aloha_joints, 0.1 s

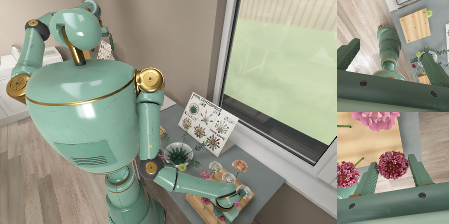R joints -49 -7 85 80 79 -85 -21, -271 -513 982, 5 -8 -100, -82 -57 0, 53. L joints 123 11 -104 64 163 -121 93, 486 68 1493, 0 0 -100, 0 -100 0, 110. Torso joints 605. Base. Camera -597 -294 1816, 79 -1 -61, -4 -100 -3
[2.139, 0.195, -1.807, 1.120, 2.845, -2.120, 1.626, 1.00, -0.853, -0.128, 1.484, 1.403, 1.383, -1.479, -0.366, 0.48, 0.605, 0.000, 0.000, 0.000]

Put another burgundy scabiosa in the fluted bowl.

[2.139, 0.195, -1.807, 1.120, 2.845, -2.120, 1.626, 1.00, -0.853, -0.125, 1.483, 1.400, 1.385, -1.481, -0.365, 0.15, 0.605, 0.000, 0.000, 0.000]
